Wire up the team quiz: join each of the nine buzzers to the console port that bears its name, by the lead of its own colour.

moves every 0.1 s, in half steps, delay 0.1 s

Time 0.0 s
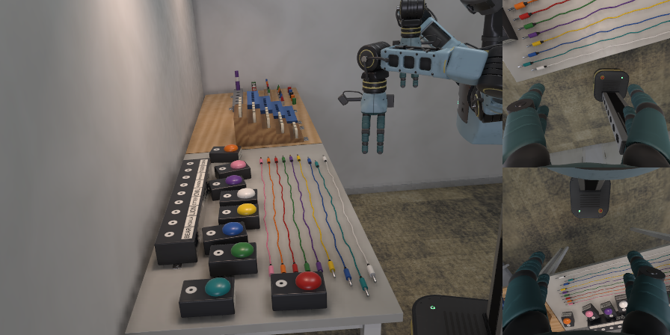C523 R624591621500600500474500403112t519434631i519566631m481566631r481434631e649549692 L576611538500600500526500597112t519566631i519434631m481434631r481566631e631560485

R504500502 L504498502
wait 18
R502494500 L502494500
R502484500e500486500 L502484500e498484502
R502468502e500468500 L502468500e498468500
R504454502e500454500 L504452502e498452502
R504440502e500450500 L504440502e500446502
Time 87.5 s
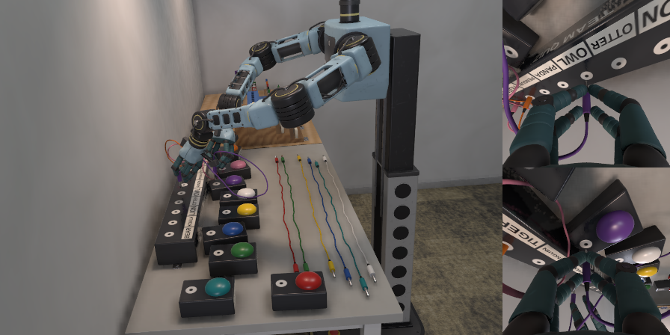C523 R461653621475585454588500452000t519494630i519506630m481513631r481488631e508577709 L437647587454585525452500412000t519510629i519494628m481488630r481514630e524581532

R502510502496500498500 L502510502
R502512502494500498500 L502512502
R502512504 L502512502
R502512504 L502510502
R502512502 L502512502
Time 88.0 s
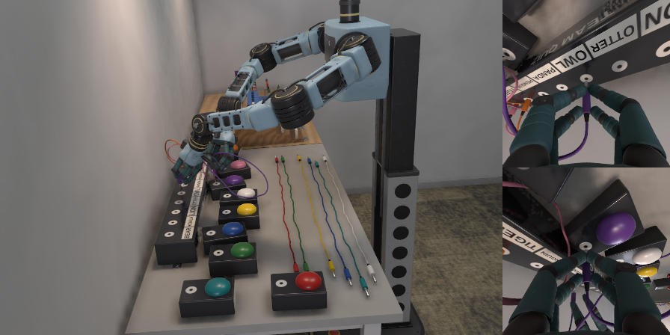C523 R461656622476584452588498452000t519494630i519506630m481513631r481488631e509579710 L436649587454585525452500412000t519510629i519494628m481488630r481514630e524582533

R504512500 L502512500
R504512500 L502512500
R504512500 L504510500
R502510502t500504498i500493497m500492497r500508497 L504508502i500499500r500494498
Rt500498500i500500499m500496499r500503499 Lt500503500i500495501m500502499r500498499
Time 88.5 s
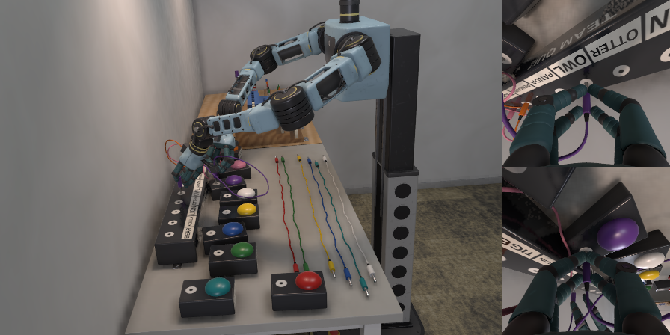C523 R461659622476584452588498452000t519494630i519506630m481513631r481488631e509580709 L436652587454585525452500412000t519510629i519494628m481488630r481514630e524584534

Rt500491501i500508501m500502500r500497500 Lt500506502i500491503m500497501r500502501
Rt500489501i500511501m500504501r500495501 Lt500507502i500490503m500495501r500504501
Rm500505500r500495500 L502498500m500495501r500504501
Rm500503500
Rr500497500 Lr500501500
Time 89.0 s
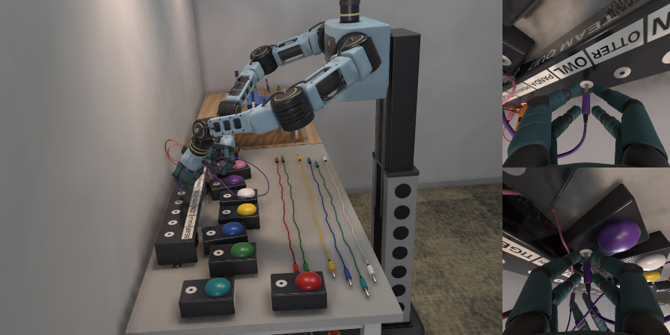C523 R460659622476584452588498452015t519484631i519515631m481516631r481484631e509581709 L436653587454585525452500412016t519517631i519484631m481484631r481517631e524584534

R504498500r500499500
R504496500 L502496502
R502492498r500501500 L500494502
R502490498 L500490502
R502488496 L498488502
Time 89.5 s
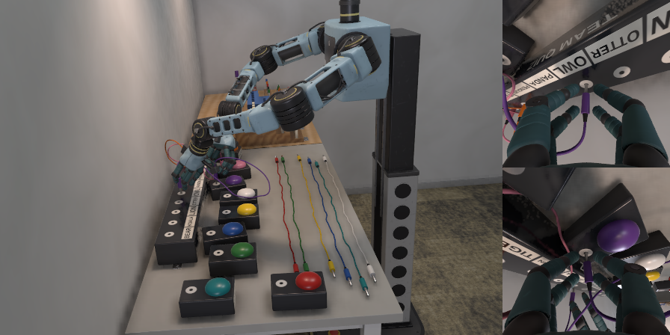C523 R461659622476584452588498452018t519483631i519517631m481518631r481482631e509581709 L436652587454585525452500412019t519517631i519483631m481482631r481517631e524584534

R502486496 L498486502
R500486496 L498486502
R500488496 L500488502
R502492498 L500492502
hold
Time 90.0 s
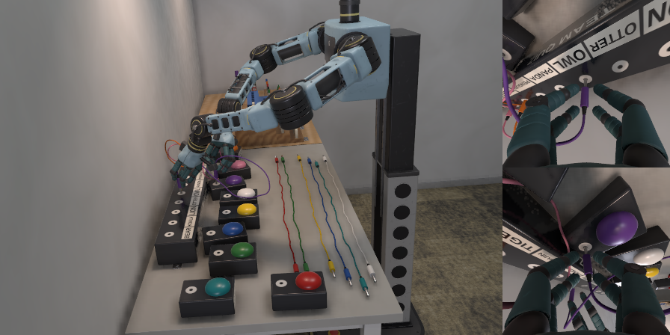C523 R460656620476584452588498452018t519483631i519517631m481518631r481482631e509580708 L435650587454585525452500412019t519517631i519483631m481482631r481517631e524583534

hold
hold
R508498503 L502498504
R512498503t500501500i500499500m500499500r500501500 L502498506t500497500i500503500m500504500r500497500
R512498503t500505498i500494498m500494498r500505498 L502498506t500497499i500505499m500505499r500495499
Rt500503500i500497500m500496500r500503500 Lt500497500i500503500m500503500r500497500
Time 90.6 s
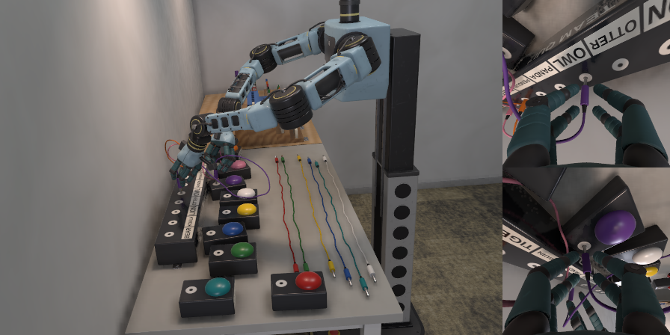C523 R461656620476584452588498452018t519483631i519517631m481518631r481483631e509579709 L435649588454585525452500412018t519517631i519483631m481483631r481517631e523583534

Rt500503499i500495499m500496499r500504499 Lt500497499i500504499m500504499r500497499
Rt500500501i500500501m500500501r500501501 Lt500501500i500499500m500499500r500501500
Lt500500501i500499501m500500501r500500501
Rt500504501i500496501m500497501r500503501 Lt500497501i500503501m500504501r500497501
Rt500505500i500495500m500495500r500504500 Lm500504500
Rt500506500i500494500m500495500r500505500 Lt500494500i500505500m500505500r500495500
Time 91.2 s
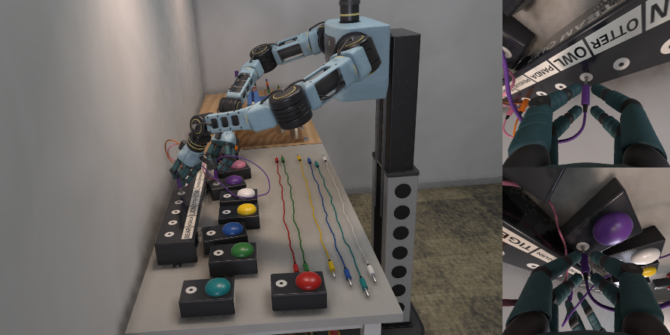C523 R462656620476584452588498452010t519487631i519513631m481514631r481487631e509579709 L435649588454585525452500412011t519513631i519486631m481487631r481514631e523583534

Rt500506500i500494500m500494500r500505500 Lt500494500i500505500m500506500r500495500
Rt500506500i500494500m500499500r500501500 Lt500494500i500505500m500503500r500495500
Rt500506500i500494500r500500499 Lt500499499i500501499m500502499r500498499
R502500502t500506499i500493499m500500499r500500499 L502500500t500495497i500507497m500509496r500491496
R500502502t500505497i500492496m500491497r500508497 L504502500t500492496i500511495m500514494r500487494
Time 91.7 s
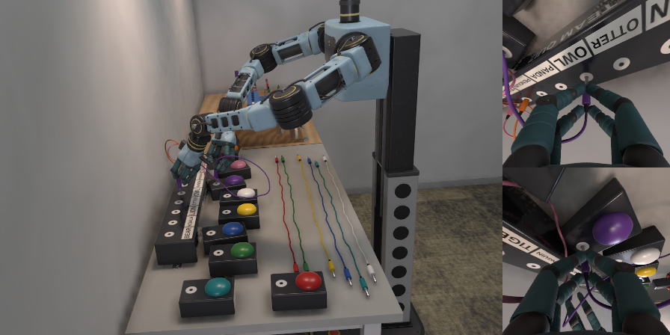C523 R462656620476584452588498452000t519494632i519507633m481510632r481489632e509579709 L435649588454585525452500412000t519506632i519492631m481490632r481510632e523583534

R500506504t500509495i500487493m500486495r500514495 L506506498r500487495
R498512504i500486493 L506512496i500510496
R498518504m500487495 L506518496t500494498
R498522504i500487494 L504524496500500500500
R498528504500500498500 L502526498
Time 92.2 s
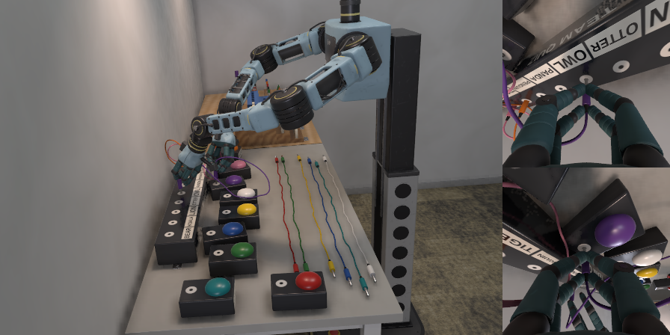C523 R461657621475584451588498452000t519495632i519506632m481509632r481491631e509580709 L436651587454585525452499412000t519505630i519493631m481492631r481509632e524584534

R498526502 L500526500
R500530502 L502530500
R500534502 L500536500m500512495
R498538502 L498538498
R498528500 L498530498
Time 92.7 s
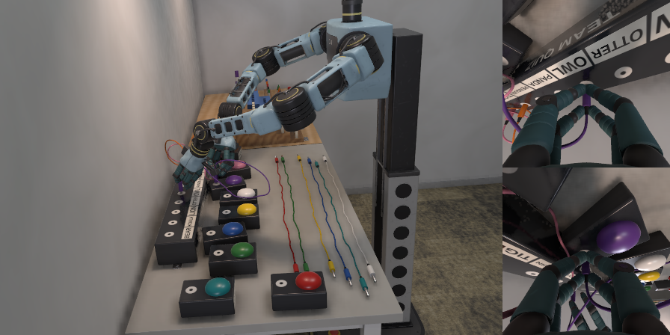C523 R461661621475583450588498452000t519495632i519506632m481509632r481491631e510583707 L436654587452584525452499412000t519505631i519493631m481492631r481510632e524586535

L500518498
hold
Lt500498499i500505498m500507498r500493498
Li500504498
hold
L500516498
R504510502t500504497i500492495m500491496r500508497 L502508496t500501499i500501499m500504498r500495498
R506496504t500498499i500499498m500497498r500503499e496486504 L506496494t500505500i500497500m500500499r500500499
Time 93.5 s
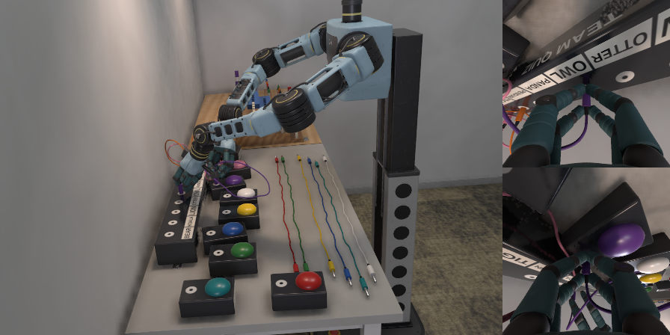C523 R460662621475583450588498452000t519495632i519506632m481509632r481491631e510584707 L436656587452584525452499412000t519505631i519493631m481491631r481510632e524586536

R511476515t500487499i500512499m500509499r500491500 L517474491t500514500i500488500m500490499r500509499
R518454529t500487500i500512500m500510500r500490500 L531450484498500498500i500488500m500490499r500510499e517468463
R529426544508498499500m500510499r500490500 L547422481492504495500m500491500
R536414555514494497500i500505500m500505500r500495500 L560412478483510489500m500496500r500504500
R536418557520492495500m500501500 L560418478475516484500m500499500
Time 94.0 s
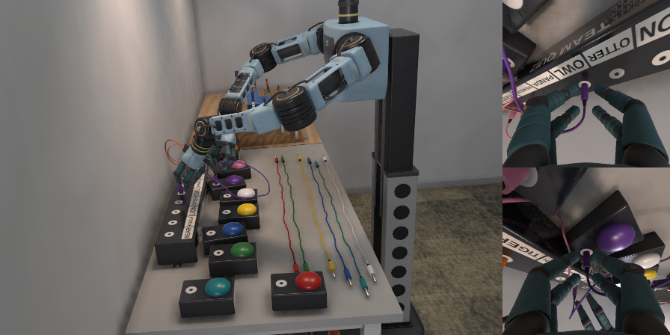C523 R462655625476585452588498452018t519482631i519517631m481518631r481482631e510577714 L439649585454586524451499413021t519519631i519482631m481482631r481518631e527582529

R530432554525490494500 L551430482469518480500t500499500i500500501
R529444550529488492500 L547444483465520478500t500499500i500501500
R529452548529488492500 L547452487466520476500
R533458548529488492500 L549458489465520478500
R535464549529488492500 L553462492464520477500
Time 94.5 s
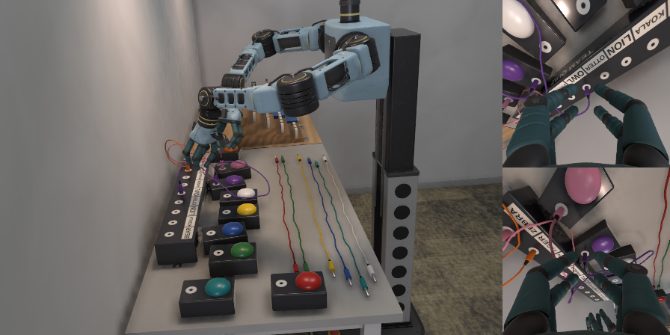C523 R470640638483593467591503459021t519481631i519519631m481519631r481480631e511566722 L452634580469595508439487422022t519519631i519481631m481480631r481519631e527572526

R537470549528486494500e502462504 L555468494464520477500e485484513
R539474551529488492500 L556474496464522477500e476476522
R541478551531488492500 L558482498464520477500
R542482553531488492500 L562486500464520477500
R548486558531488492500 L566490501465520478500
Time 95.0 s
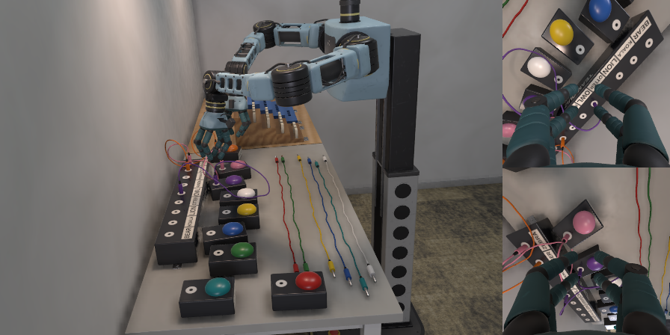C523 R478633649490599487595506469021t519481631i519519631m481519631r481480631e512557724 L464627578485598485425479438022t519519631i519481631m481480631r481519631e524567529

R552490560528488494500 L570494501466520476500
R554496564528488494500 L574498503465520478500
R556500564529488492500 L576504505464520477500e476484530
R559504566531488492500e509488513 L580510508464520477500e471474536
R561510568531488492500e509488513 L582516508464520477500e471466544
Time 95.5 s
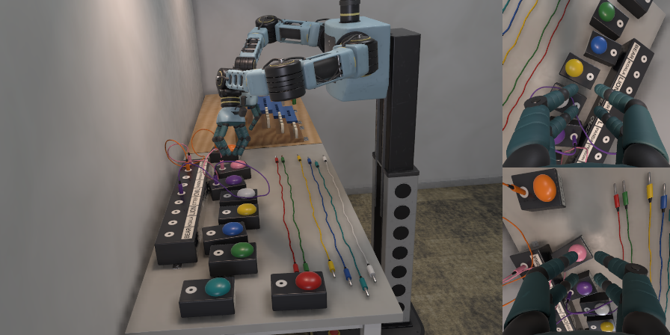C523 R489632663495600508598507479021t519481631i519519631m481519631r481480631e515553728 L480626577496592461413478457022t519519631i519481631m481480631r481519631e520565533

R563514571531488492500 L586520508465520478500e470468550
R565520573529488492500 L590526508465520478500e468472560
R569526573529488492500 L592532508464520477500e465476572
R569532573529488492500 L593540511464520477500e464490584
R571542575531488492500 L593552511465518478500e466518590
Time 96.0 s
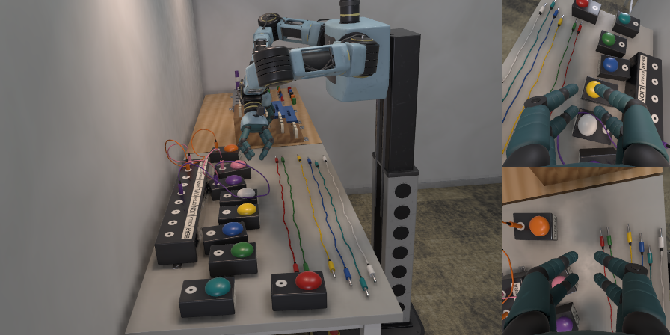C523 R503635680498595530599505490021t519481631i519519631m481519631r481480631e518552732 L499631579502578437404484477022t519519631i519481631m481480631r481519631e513558545

R569550575530488494500e503534512 L593562511465518478500e469536598
R567564571528488494500r500501500e503560512 L591576510467518478500e477550605
R564580565526490494500e507582513 L586590510469518480500e489578605
R553586550518494495500e507580509 L568592509479512486500
R538584535e514576507 L548588505490506493500
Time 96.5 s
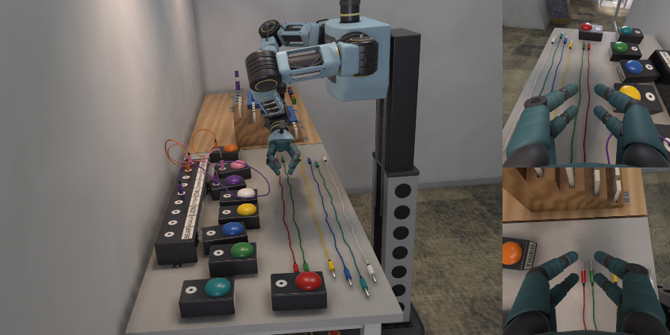C523 R518648697499587550600501500021t519481631i519519631m481519631r481481631e519562735 L519646581503557418400497495022t519519631i519481631m481480631r481519631e507567568

R523566518504498500500e515560509 L528570502498502498500
R512544507e512544503 L514548499
R504522500 L506526498
R502508498
hold
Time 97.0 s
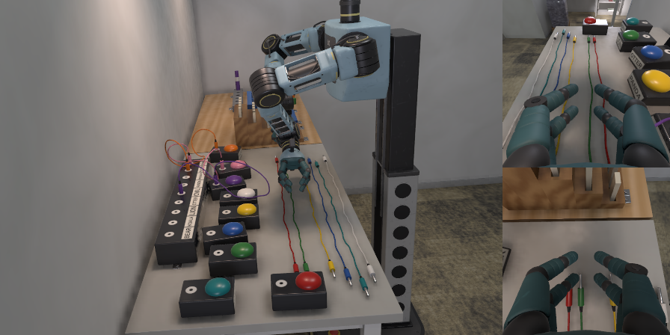C523 R523662702499584554600500502021t519481631i519519631m481519631r481481631e522574736 L526661582502552415400500498022t519519631i519481631m481480631r481519631e509579576

hold
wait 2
L500500496
R500500496
hold
hold
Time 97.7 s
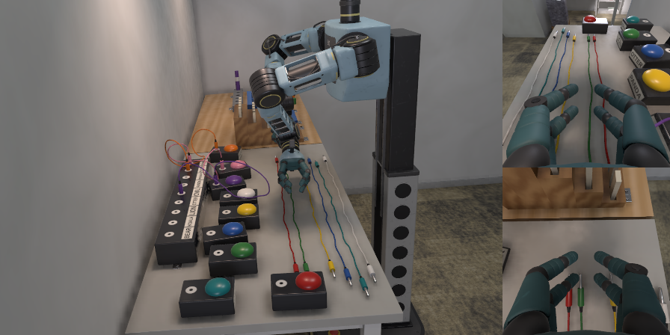C523 R523662701499584554600500502021t519481631i519519631m481519631r481481631e522575736 L525661581502553415400500498022t519519631i519481631m481480631r481519631e509579575

L502500498
hold
hold
L502500498 B500503500
B500510500
B500520500
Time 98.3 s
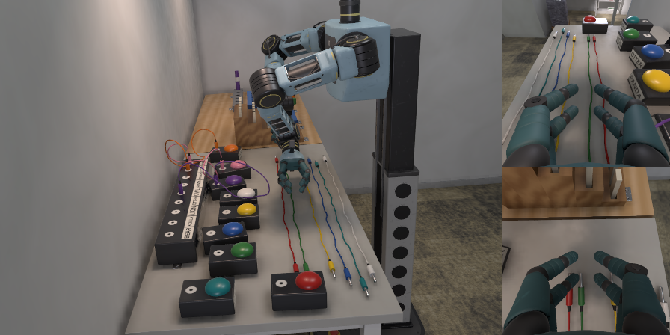C523 R523662701499584554600500502021t519481631i519519631m481519631r481481631e521575735 L525661581502553415400500498022t519519631i519481631m481480631r481519631e509579575

B501531499
B501542499
B502550499
B502556500
B502560500
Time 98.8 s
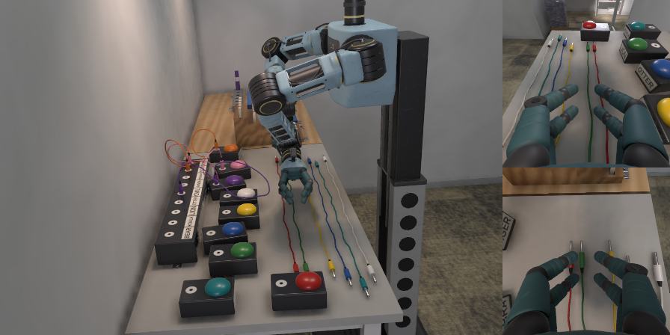C523 R523662679499584554600500502021t519481631i519519631m481519631r481481631e521575716 L525661559502553415400500498022t519519631i519481631m481480631r481519631e509579556

B501564499
B501565499
B502564499
B502562499
B502558499
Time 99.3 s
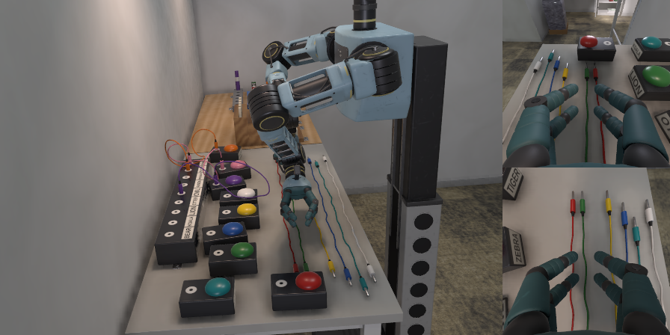C523 R523662644499584554600500501021t519481631i519519631m481519631r481481631e521575682 L525661524501553415400500498022t519519631i519481631m481480631r481519631e508579522

B501551500
B501543500
B501535499
B501525499
B500514500
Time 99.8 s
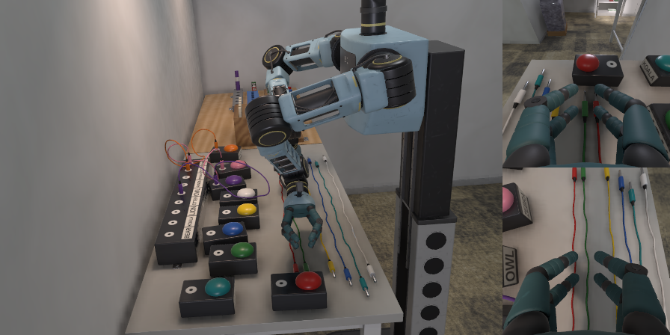C523 R523662619499584554600500501021t519481631i519519631m481519631r481481631e521575655 L524661499501553415400500499022t519519631i519481631m481480631r481519631e508579495

hold
hold
hold
hold
hold
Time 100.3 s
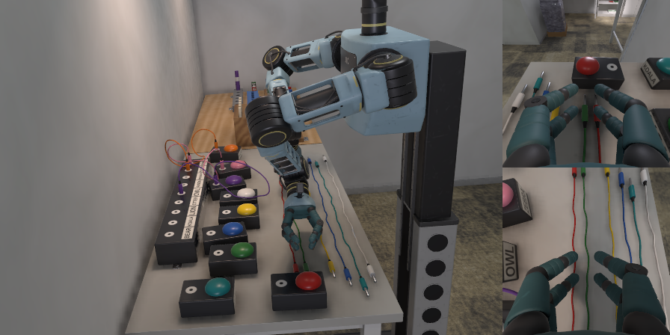C523 R523662618499584554600500501021t519481631i519519631m481519631r481481631e521575652 L524661498501553415400500498022t519519631i519481631m481480631r481519631e508579492

hold
hold
hold
hold
R501476512506500500500
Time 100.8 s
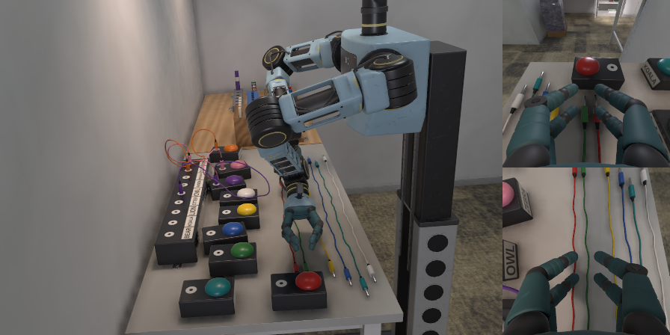C523 R523662618499584554600500501021t519481631i519519631m481519631r481481631e521575652 L524661497501553415400500498022t519519631i519481631m481480631r481519631e508579491

R502454526512500501500 L502500498
R500442556518500501500 L502502496
R500446586524500500500 L504504496
R500458610526500500500 L504506498
R500472620528500500500e576488563 L504506500
